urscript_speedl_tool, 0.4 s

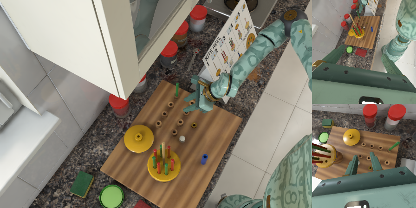R 85 1077 567, -62 78 6, 11 0 99, 36. L 34 814 -38, 4 67 75, 83 39 -39, 110. Camera 1325, -3 88 47, 100 3 0

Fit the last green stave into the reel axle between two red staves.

speedl(in_tool([-0.013, 0.212, 0.068, -0.22, -0.02, 0.27]), a=5) # right
rq_move(173) # right
speedl(in_tool([0.000, 0.000, 0.000, 0.00, 0.00, 0.00]), a=5) # left
rq_move(0) # left
